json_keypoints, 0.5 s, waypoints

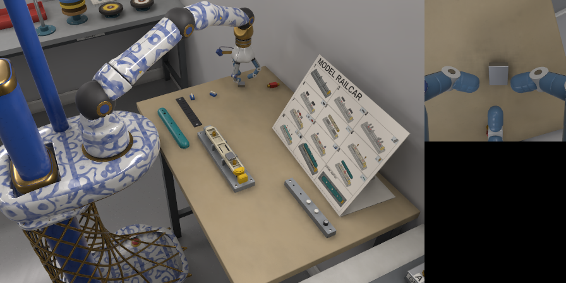R 645 205 39, -1 -1 -100, 84 54 -2, 38, tips 0 -27 133, 23 13 132, -24 14 132. Base. Camera -10 -1011 950, 29 68 -67, 91 -42 -3
{"arm": {"points": [646.4, 205.3, 159.2, 620.3, 188.9, 39.6, 669.2, 220.3, 38.8], "thumb": [0.0, -27.1, 132.6], "index": [23.3, 13.0, 132.3], "middle": [-23.7, 13.9, 132.3]}, "base": [0.0, 0.0, 0.000]}

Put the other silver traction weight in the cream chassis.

{"arm": {"points": [647.7, 208.0, 123.9, 623.8, 191.8, 3.8, 672.5, 223.5, 3.9], "thumb": [0.0, -27.0, 132.6], "index": [23.3, 13.1, 132.2], "middle": [-23.6, 13.9, 132.2]}, "base": [0.0, -0.1, 0.000]}
